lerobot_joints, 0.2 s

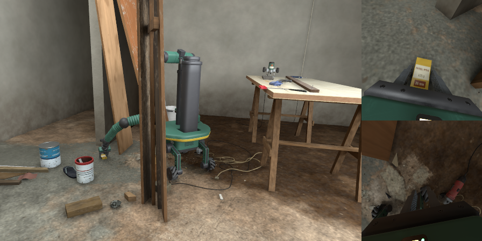R joints 31 8 27 134 -6 39 11, 358 -223 337, 0 0 -100, -18 -98 0, 30. L joints 78 97 42 62 -22 17 -66, 491 601 17, 57 -1 -82, -2 -100 0, 58. Torso joints 13. Base. Camera -1822 1163 1017, 81 -52 -25, -53 -85 4
{"right_j1.pos": 31.2, "right_j2.pos": 8.2, "right_j3.pos": 27.4, "right_j4.pos": 133.5, "right_j5.pos": -6.0, "right_j6.pos": 39.0, "right_j7.pos": 11.0, "right_grip.pos": 28, "left_j1.pos": 78.3, "left_j2.pos": 97.4, "left_j3.pos": 41.5, "left_j4.pos": 61.8, "left_j5.pos": -21.5, "left_j6.pos": 17.2, "left_j7.pos": -66.4, "left_grip.pos": 53, "t1.pos": 13.3, "forward.pos": 0.0, "left.pos": 0.0, "turn_left.pos": 0.0}

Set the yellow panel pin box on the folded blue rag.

{"right_j1.pos": 31.2, "right_j2.pos": 8.2, "right_j3.pos": 27.4, "right_j4.pos": 133.5, "right_j5.pos": -6.0, "right_j6.pos": 39.0, "right_j7.pos": 11.0, "right_grip.pos": 28, "left_j1.pos": 78.2, "left_j2.pos": 97.5, "left_j3.pos": 41.5, "left_j4.pos": 61.7, "left_j5.pos": -21.5, "left_j6.pos": 17.3, "left_j7.pos": -66.3, "left_grip.pos": 51, "t1.pos": 13.3, "forward.pos": -0.2, "left.pos": 0.0, "turn_left.pos": 0.0}
